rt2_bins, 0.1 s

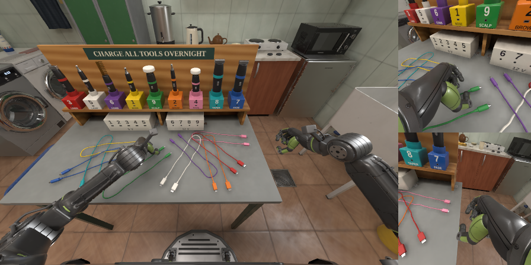R 456 -328 112, 17 43 -89, 96 -27 5, 17, tips 17 25 106, 17 69 107, 6 44 74, -10 40 66, -21 39 59. L 492 212 45, 39 -34 -86, -70 -72 -4, 16, tips 17 -25 107, 17 -69 108, 6 -43 74, -10 -40 66, -21 -39 60. Base. Head 0 46. Camera 102 -1 555, 70 0 -72, 0 -100 0

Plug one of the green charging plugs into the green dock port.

0 128 128 128 128 128 128 212 128 128 128 128 128 128 128 128 128 128 128 128 128 128 128 128 128 128 128 128 128 213 128 128 128 128 128 128 128 128 128 128 128 128 128 128 128 128 128 128 128 128
